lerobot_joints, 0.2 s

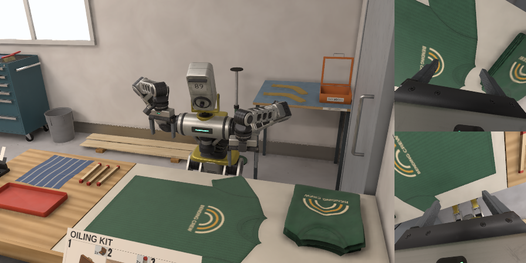R joints 151 14 -123 74 -32 99 -127, 408 -86 1086, 0 0 -100, -14 -99 0, 99. L joints 141 42 -126 79 -56 100 -144, 460 295 1009, 0 0 -100, -14 99 0, 98. Torso joints 230. Base. Camera 1726 554 1729, -86 -31 -40, -32 95 -4
{"right_j1.pos": 150.8, "right_j2.pos": 14.4, "right_j3.pos": -123.5, "right_j4.pos": 73.6, "right_j5.pos": -32.3, "right_j6.pos": 98.8, "right_j7.pos": -126.7, "right_grip.pos": 90, "left_j1.pos": 141.5, "left_j2.pos": 42.5, "left_j3.pos": -125.7, "left_j4.pos": 79.0, "left_j5.pos": -55.8, "left_j6.pos": 100.0, "left_j7.pos": -144.1, "left_grip.pos": 89, "t1.pos": 230.3, "forward.pos": 0.0, "left.pos": 0.0, "turn_left.pos": 0.0}

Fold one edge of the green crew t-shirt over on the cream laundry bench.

{"right_j1.pos": 149.6, "right_j2.pos": 18.7, "right_j3.pos": -123.7, "right_j4.pos": 77.4, "right_j5.pos": -35.4, "right_j6.pos": 97.3, "right_j7.pos": -120.3, "right_grip.pos": 84, "left_j1.pos": 141.7, "left_j2.pos": 43.4, "left_j3.pos": -127.1, "left_j4.pos": 79.8, "left_j5.pos": -56.1, "left_j6.pos": 99.0, "left_j7.pos": -138.0, "left_grip.pos": 84, "t1.pos": 230.6, "forward.pos": 0.0, "left.pos": 0.0, "turn_left.pos": 0.0}
